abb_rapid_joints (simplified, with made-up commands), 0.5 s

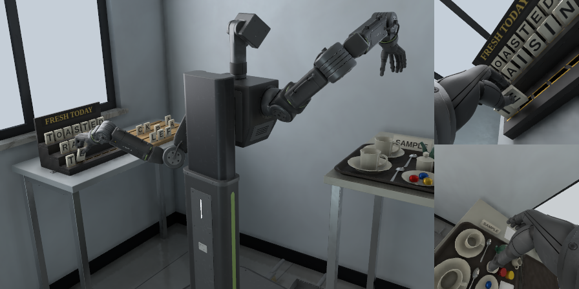R joints 33 131 -11 104 129 -69 3, 359 -439 420, 0 0 -100, 100 0 0, 81, tips 13 -10 103, 18 89 104, 3 90 105, -11 90 102, -24 88 86. L joints -30 0 138 98 52 -60 -35, -316 587 68, -19 45 -88, 11 -88 -47, 5, tips 12 -29 104, 19 -47 105, 5 -48 105, -9 -36 47, -18 -35 43. Torso joints 677. Base. Camera -1222 -1163 713, 67 67 -32, 70 -71 -3
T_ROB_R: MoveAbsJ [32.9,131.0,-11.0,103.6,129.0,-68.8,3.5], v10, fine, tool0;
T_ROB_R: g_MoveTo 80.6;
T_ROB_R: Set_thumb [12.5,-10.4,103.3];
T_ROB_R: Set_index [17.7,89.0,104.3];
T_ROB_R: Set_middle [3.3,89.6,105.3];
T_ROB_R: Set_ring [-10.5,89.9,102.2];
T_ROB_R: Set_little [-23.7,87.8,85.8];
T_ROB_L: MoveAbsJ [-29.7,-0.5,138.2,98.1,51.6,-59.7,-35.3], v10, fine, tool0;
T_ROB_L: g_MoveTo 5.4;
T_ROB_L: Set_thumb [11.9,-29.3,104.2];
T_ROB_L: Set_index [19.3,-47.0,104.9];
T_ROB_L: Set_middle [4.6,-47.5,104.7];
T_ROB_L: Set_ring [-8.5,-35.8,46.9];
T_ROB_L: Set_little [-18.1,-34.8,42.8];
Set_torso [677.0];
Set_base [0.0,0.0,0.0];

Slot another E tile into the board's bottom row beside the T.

T_ROB_L: MoveAbsJ [-29.1,0.3,137.2,97.4,49.0,-58.3,-34.2], v20, fine, tool0;
T_ROB_L: g_MoveTo 0.0;
T_ROB_L: Set_thumb [13.7,-45.3,98.2];
T_ROB_L: Set_index [17.8,-38.5,101.5];
T_ROB_L: Set_middle [4.8,-41.3,102.3];
T_ROB_L: Set_ring [-8.6,-36.0,46.6];
T_ROB_L: Set_little [-17.6,-34.0,43.6];
Set_base [0.1,-0.1,0.0];
